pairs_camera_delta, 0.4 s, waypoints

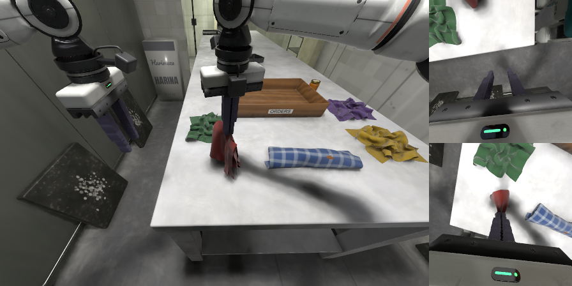R 39 -39 411, 2 70 71, 97 -17 15, 3. L -230 -6 386, 0 71 71, 1 71 -71, 40. Base. Head 0 45. Camera 429, 0 -71 -71

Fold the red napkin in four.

R: position x=+14 y=-25 z=+1 rotation rx=+3.4 ry=-8.1 rz=-9.2 grip=+3 | L: position x=+0 y=+0 z=+0 | base forward=+0 left=+0 turn_left=+0.0 | head pan=-0.1 tilt=+0.0
